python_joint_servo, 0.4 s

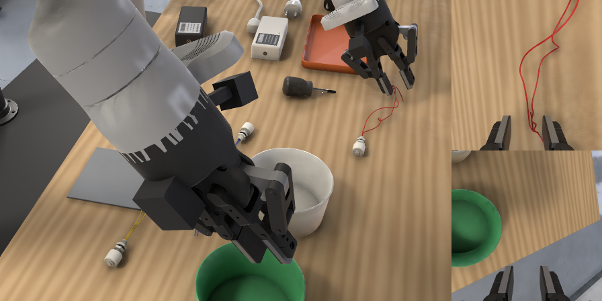R joints -45 14 -46 114 8 24 79, 547 -337 203, 53 9 -84, 84 -15 52, 25. L joints 13 37 1 111 15 -5 67, 643 197 41, 57 -14 -81, -81 5 -58, 30. Camera 612 -624 565, -24 71 -67, 95 31 0
right.servo_j([-0.786, 0.240, -0.803, 1.995, 0.132, 0.419, 1.385])
right.gripper.move(0.025)
left.servo_j([0.224, 0.649, 0.013, 1.945, 0.271, -0.079, 1.168])
left.gripper.move(0.030)

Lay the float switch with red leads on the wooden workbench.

left.servo_j([0.210, 0.597, -0.007, 1.953, 0.277, -0.034, 1.165])
